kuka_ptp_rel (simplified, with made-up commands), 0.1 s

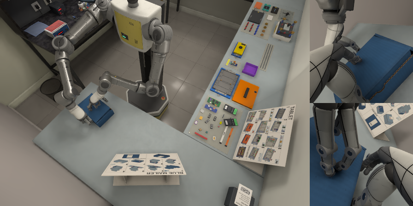R joints 74 25 -85 65 109 -40 -41, 713 14 55, 0 0 -100, 16 99 0, 64, tips 12 10 134, 26 91 135, 7 91 135, -11 43 71. L joints 25 12 -42 111 5 -87 35, 584 20 92, 2 0 -100, -95 32 -2, 104, tips 9 10 133, 26 -113 135, 7 -117 134, -11 -43 71. Torso joints 809. Base. Camera 785 678 1092, -40 -28 -87, -58 82 0

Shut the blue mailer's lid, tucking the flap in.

R: PTP_REL {A1 -0.02, A2 -0.02, A3 0.03, A4 -0.06, A5 0.02, A6 -0.03, A7 -0.06}
R: GRIP(64.5)
L: PTP_REL {A1 -0.25, A2 -0.13, A3 -0.04, A4 -0.14, A5 -0.47, A6 0.12, A7 0.36}
L: SET_middle({middle_x 0.0, middle_y 1.4, middle_z 1.0})
